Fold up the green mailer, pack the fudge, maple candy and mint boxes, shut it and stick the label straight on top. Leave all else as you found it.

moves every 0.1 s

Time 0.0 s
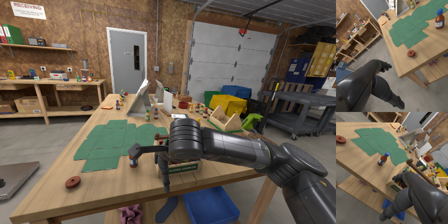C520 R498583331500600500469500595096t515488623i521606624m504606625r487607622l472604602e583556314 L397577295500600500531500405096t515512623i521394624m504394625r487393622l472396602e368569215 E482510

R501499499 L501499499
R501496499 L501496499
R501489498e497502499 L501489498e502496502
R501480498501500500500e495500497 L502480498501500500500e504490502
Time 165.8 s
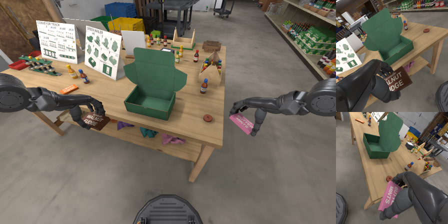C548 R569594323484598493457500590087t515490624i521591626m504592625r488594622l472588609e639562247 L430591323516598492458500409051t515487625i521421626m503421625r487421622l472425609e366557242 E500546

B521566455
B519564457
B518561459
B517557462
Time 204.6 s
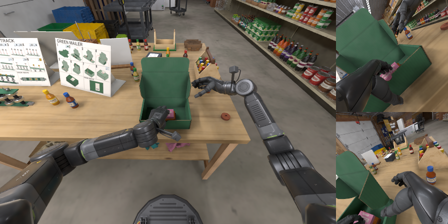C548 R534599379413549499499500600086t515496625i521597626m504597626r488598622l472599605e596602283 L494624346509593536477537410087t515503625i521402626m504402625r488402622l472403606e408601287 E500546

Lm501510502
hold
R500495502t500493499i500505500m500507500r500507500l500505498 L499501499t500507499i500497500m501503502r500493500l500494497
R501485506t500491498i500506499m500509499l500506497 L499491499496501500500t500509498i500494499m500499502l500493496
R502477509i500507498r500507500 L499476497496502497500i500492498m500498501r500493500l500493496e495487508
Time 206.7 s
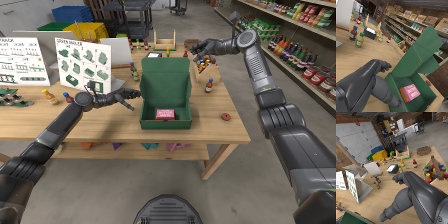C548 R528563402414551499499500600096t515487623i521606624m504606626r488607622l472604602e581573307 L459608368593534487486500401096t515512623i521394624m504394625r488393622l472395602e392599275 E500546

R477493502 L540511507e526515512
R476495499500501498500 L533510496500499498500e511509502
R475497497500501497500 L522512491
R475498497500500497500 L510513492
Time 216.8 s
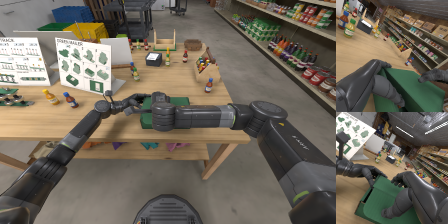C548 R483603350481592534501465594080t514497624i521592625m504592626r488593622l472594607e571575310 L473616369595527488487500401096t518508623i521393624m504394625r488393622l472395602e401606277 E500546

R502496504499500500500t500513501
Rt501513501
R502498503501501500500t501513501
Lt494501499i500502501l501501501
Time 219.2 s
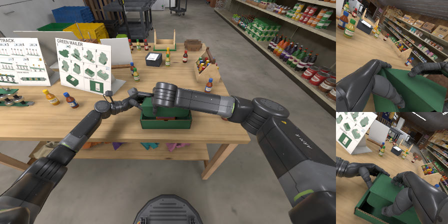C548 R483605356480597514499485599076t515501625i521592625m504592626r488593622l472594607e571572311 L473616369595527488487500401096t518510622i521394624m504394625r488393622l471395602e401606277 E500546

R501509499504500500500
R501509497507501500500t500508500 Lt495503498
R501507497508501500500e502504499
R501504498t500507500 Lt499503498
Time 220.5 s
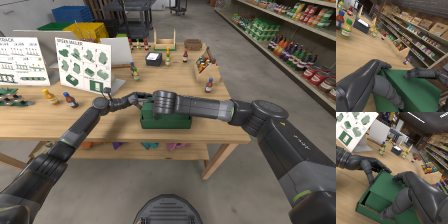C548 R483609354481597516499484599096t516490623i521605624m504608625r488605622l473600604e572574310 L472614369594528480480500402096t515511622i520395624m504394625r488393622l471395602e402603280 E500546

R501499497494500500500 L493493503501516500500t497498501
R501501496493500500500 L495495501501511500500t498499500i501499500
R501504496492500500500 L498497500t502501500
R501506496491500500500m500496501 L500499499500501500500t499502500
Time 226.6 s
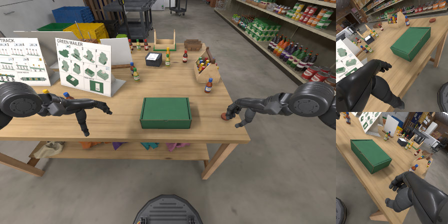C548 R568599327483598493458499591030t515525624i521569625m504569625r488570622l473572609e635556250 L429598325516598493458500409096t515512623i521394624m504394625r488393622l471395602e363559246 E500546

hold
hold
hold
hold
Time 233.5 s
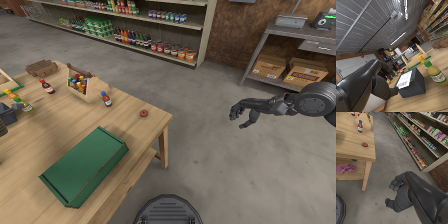C548 R569599327484599493457500590030t515524624i521569625m504569625r488570622l473572609e636555248 L302601334436571530564571471030t515476624i521431625m504431625r488430622l472428610e362557240 E500546

L498508502502500504500
L492522504505500510500
L487533507506500514500
L484533508506500514500
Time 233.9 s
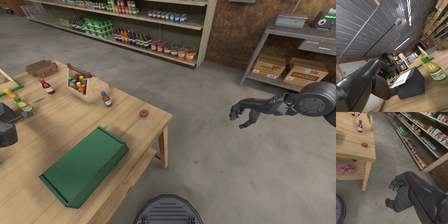C548 R569599327484599493457500590030t515524624i521569625m504569625r488570622l473572609e636555248 L298610336427560534554580475030t515476624i521431625m504431625r488430622l472428610e363563245 E500546

L484524508505500511500
L486514506504500508500
L486505506
L486501506501500503500
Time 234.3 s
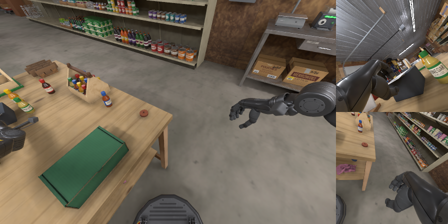C548 R569599327484599493457500590030t515524624i521569625m504569625r488570622l473572609e636555248 L291615339422551536547586479030t515476624i521431625m504431625r488430622l472428610e367574252 E500546

L489499506
L495499503
hold
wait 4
L501499501
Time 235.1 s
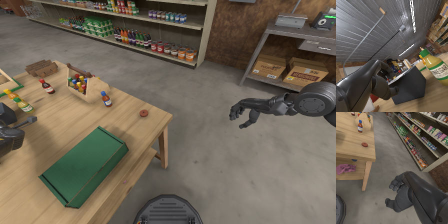C548 R569599327484599493457500590030t515524624i521569625m504569625r488570622l473572609e636555248 L289615340422550536545587479030t515476624i521431625m504431625r488430622l472428610e369576255 E500546

hold
L501498501
L500498501
hold
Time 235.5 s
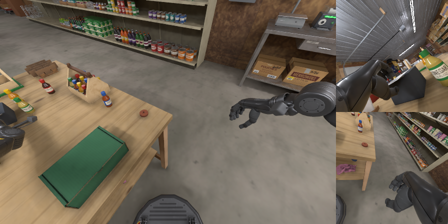C548 R569599327484599493457500590030t515524624i521569625m504569625r488570622l473572609e636555248 L289615340422550536545587479030t515476624i521431625m504431625r488430622l472428610e369576255 E500546

hold
Lt500495500i500505500m500505500r500506500l500505500
hold
Lt500495500i500506500m500505500r500506500l500505500
Lt500495500i500506500m500505500r500506500l500506500
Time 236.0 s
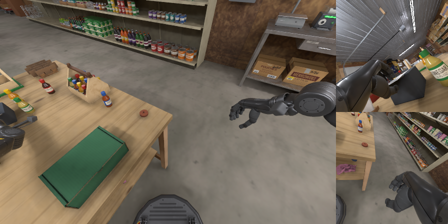C548 R569599327484599493457500590030t515524624i521569625m504569625r488570622l473572609e636555248 L289615341422550536545587479021t515471624i521436626m504436625r488436622l472433610e369576255 E500546

Lt500496500i500506500m500505500r500506500l500506500
Lt500496500i500506500m500505500r500506500l500506500
Lt500496500i500506500m500505500r500506500l500506500
Lt500495500i500506500m500505500r500506500l500506500
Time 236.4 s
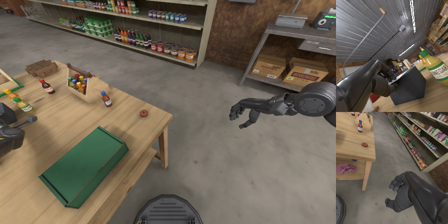C548 R569599327484599493457500590030t515524624i521569625m504569625r488570622l473572609e636555248 L289615341422550536545587479009t515466624i521443626m504442625r488443622l472441610e369576255 E500546

Lt500495500i500505500m500505500r500506499l500506500
Lt500495500i500501499m500505500
Lt500495500m500501500
Lt500496498i499506498m500501499r499500500l500504500
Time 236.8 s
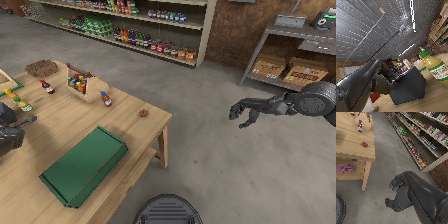C548 R569599327484599493457500590030t515524624i521569625m504569625r488570622l473572609e636555248 L289615341421550536545587479004t515463625i521444626m504445626r488448622l472447610e369576255 E500546

L500500500t501492497i499508498m500503498r500501500l500504500
Lt501489496i499510498m500505498r500502499
Lt501489496i499509497
Lr501503499
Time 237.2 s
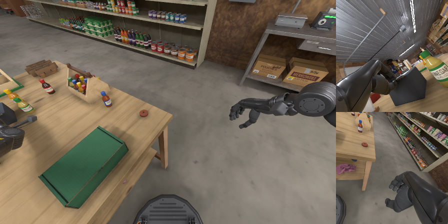C548 R569599327484599493457500590030t515524624i521569625m504569625r488570622l473572609e636555248 L289614340421550537545587479000t515460624i521447626m504446626r487448622l472450610e369576255 E500546

Lm501504498
hold
Lt500491497
hold
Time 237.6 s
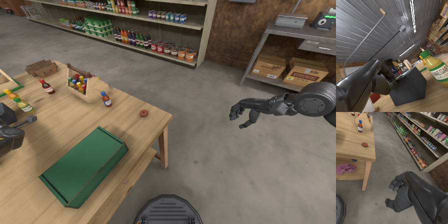C548 R569599327484599493457500590030t515524624i521569625m504569625r488570622l473572609e636555248 L289614340421550536545587479000t516460624i521447626m504446625r488448622l472450610e369576255 E500546

hold
hold
hold
hold
L501498500
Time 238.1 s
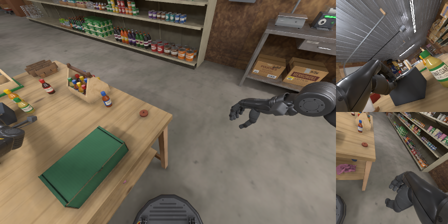C548 R569599327484599493457500590030t515524624i521569625m504569625r488570622l473572609e636555248 L289614340421550536545587479000t516460624i521447626m504446625r488448622l472450610e369576255 E500546

L502491499
L504485498
L507480497
L511477495i500506498r500502499
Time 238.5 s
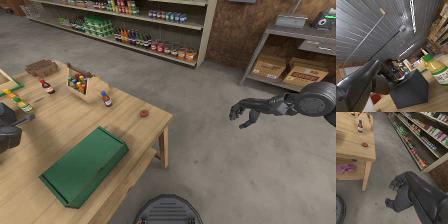C548 R569599327485599493457500590030t515524624i521569625m504569625r488570622l473572609e636555247 L290610340422550536545587479000t515459623i520449625m505448624r488450621l472450610e367573252 E500546

L515474493r499500500
L518473491t501496499i500504499m499500500
L520472491
L523471490t501494498i500505498
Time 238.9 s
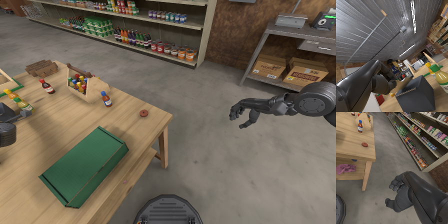C548 R569599327484599493457500590030t515524624i521569625m504569625r488570622l473572609e636555248 L297600337421550536545587479000t515459624i521449626m504448624r487450621l472450610e364564245 E500546

L527468488t501493498r500501500
L533467486t501492497m501501499
L539467485500501500500i499506498m501502499
L546474487500502499500
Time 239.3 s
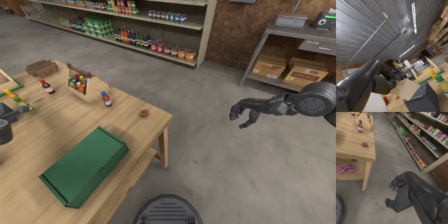C548 R569599327484599493457500590030t515524624i521569625m504569625r488570622l473572609e636555248 L309588332422550537545587479000t515459623i521449626m504448624r487451621l472450610e362553237 E500546

L551483491499504499500
L555493495499505498500
L556498497499505498500t502492498
L557499497499506498500
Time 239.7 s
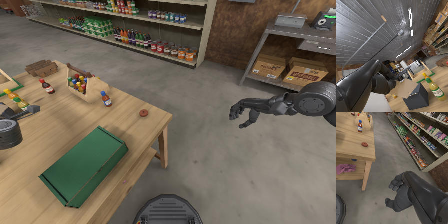C548 R569599327484599493457500590030t515524624i521569625m504569625r488570622l473572609e636555248 L330584329425552541546585475000t514459623i521449626m504448624r487451621l472450610e362548233 E500546

L555499497498506498500
L556499497498506498500
L556500498499506498500
L557500498499506498500
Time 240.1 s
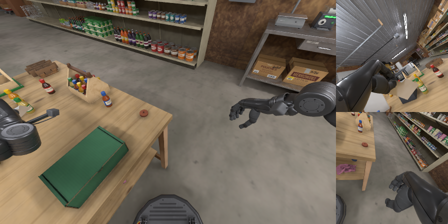C548 R569599327484599493457500590030t515524624i521569625m504569625r488570622l473572609e636555248 L352584327430555545546584470000t515459624i521449626m504448624r487451621l472450610e362549234 E500546

L557500498499506497500
L544500498499504498500
L524500500
L507500501500501500500
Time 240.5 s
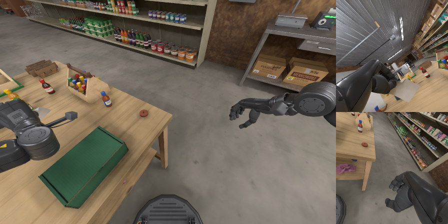C548 R569599327484599493457500590030t515524624i521569625m504569625r488570622l473572609e636555248 L370584326434557548546582466000t515459624i521449626m504448624r487451621l472450610e362555238 E500546

Lt502495498i500506498m500501500
hold
hold
Li499505498
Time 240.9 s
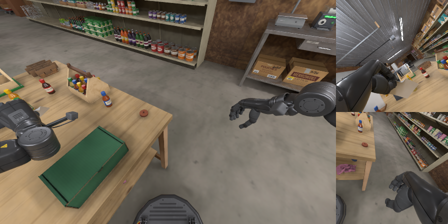C548 R569599327484599493457500590030t515524624i521569625m504569625r488570622l473572609e636555248 L370584327434557549546582466000t515459624i522450626m504448625r487451621l472451610e362555238 E500546

L500500501
L500501502
hold
hold
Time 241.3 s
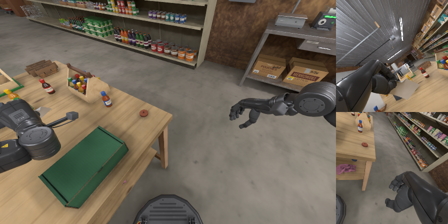C548 R569599327484599493457500590030t515524624i521569625m504569625r488570622l473572609e636555248 L370584327434557549546582466000t515459624i521449626m504448625r487451621l472450610e362556238 E500546

L500499500
hold
hold
L501499501
L501500502 B500500501
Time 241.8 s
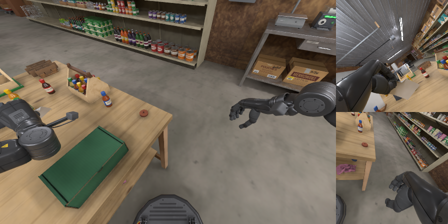C548 R569599327484599493457500590030t515524624i521569625m504569625r488570622l473572609e636555248 L370584327434557549546582466000t515459624i521449626m504448625r487451621l472450610e362556238 E500546

L502500504 B500499502
L502499504500501500500 B500499504
L502499505 B499499505
L503499506500501500500 B499499506
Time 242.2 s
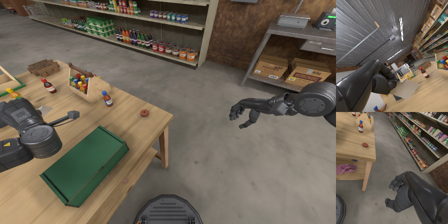C548 R569599327484599493457500590030t515524624i521569625m504569625r488570622l473572609e636555247 L371584329435557550546582465000t515459624i521449626m504448625r487451621l472450610e362557239 E500546

L503500507500501500500 B499499506
L504499508500502500500 B499499507
L504500509500502500500 B499498508
L505499510500502500500t503494498e501503507 B499498509
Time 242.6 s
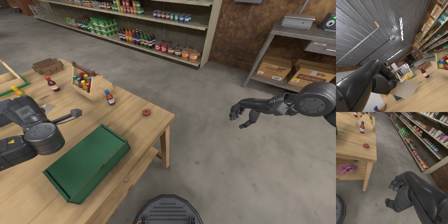C548 R569599327484599493457500590030t515524624i521569625m504569625r488570622l473572609e636555247 L372584332436557551545582465000t515459624i521449626m504448625r487451621l472450610e362559242 E500546

L507499511500502500500 B499498510
L507499512500503500500 B499498511
L506501512499503500500 B499497512
L507500513500503500500 B499497513
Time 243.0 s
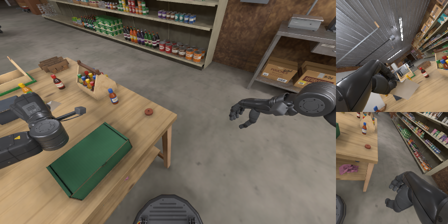C548 R569599327484599493457500590030t515524624i521569625m504569625r488570622l473572609e636555247 L375584336438558553544582462000t515459624i522449626m504448625r487451621l472450610e363561245 E500546

L509499514500503500500 B499497514
L509499515500503500500 B498497515
L509499516500503500500 B498497515
L510500516500504500500 B498496516
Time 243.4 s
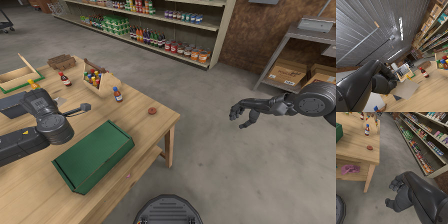C548 R569599327484599493457500590030t515524624i521569625m504569625r488570622l473572609e636555247 L378584343440558556542582461000t515459624i522449626m504448625r487451621l472451610e364564249 E500546

L511500517500504500500 B498496517
L512499517500504500500 B498496518
L513499518500504500500 B498496518
L513499518500504500500 B498496519
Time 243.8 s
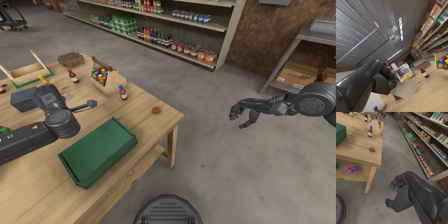C548 R569599327484599493457500590030t515524624i521569625m504569625r488570622l473572609e636555247 L383584350443558559540582458000t515459624i522449626m504448625r487451621l472450610e366568254 E500546

L513499519500504500500 B498496520
L514499519501505500500 B498496521
L515500519501505500500e507506515 B498496521
L516500520500505500500 B498495521
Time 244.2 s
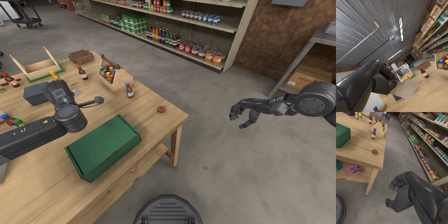C548 R569599327484599493457500590030t515524624i521569625m504569625r488570622l473572609e636555247 L389584358447557562537582457000t515459624i522449626m504448625r487451621l472450610e368572260 E500546

L516499520500505500500 B498495522
L518499520500505500500 B498495523
L518499520500505500500 B497495524
L518499521500505500500 B497495524
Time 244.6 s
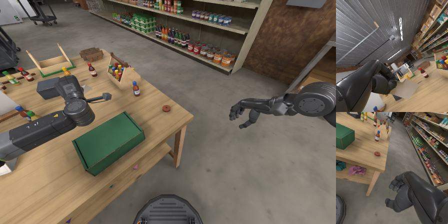C548 R569599327484599493457500590030t515524624i521569625m504569625r488570622l473572609e636555246 L396584366451558566534582454000t515459624i522449626m504448625r487451621l472450610e372575266 E500546

L519499520500505500500 B497495524
L520499519500506500500 B498495524
L521500520500506500500 B498495525
L521500520501506500500 B498495525
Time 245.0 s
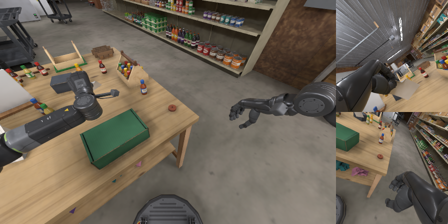C548 R569599327484599493457500590030t515524624i521569625m504569625r488570622l473572609e636555246 L404584374456558569530582451000t515459624i522449626m504448625r487451621l472450610e376578273 E500546

L522500520500505500500e512503517 B497494525
L522499519500505499500 B497494526
L523498519500506499500 B497494526
L524500518500506500500 B497495526
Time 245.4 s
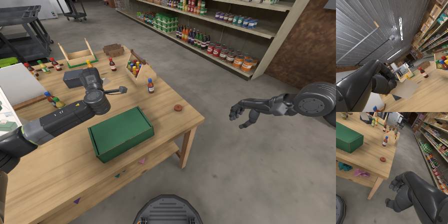C548 R569599327484599493457500590030t515524624i521569625m504569625r488570622l473572609e635555246 L413585382462558572527582449000t515459624i522449626m504448625r487451621l472451610e381579279 E500546

L524499518500506500500 B497494526
L524499518500506500500 B497494526
L524499518501506500500 B498494526
L525499517501506500500e514501515 B498495526
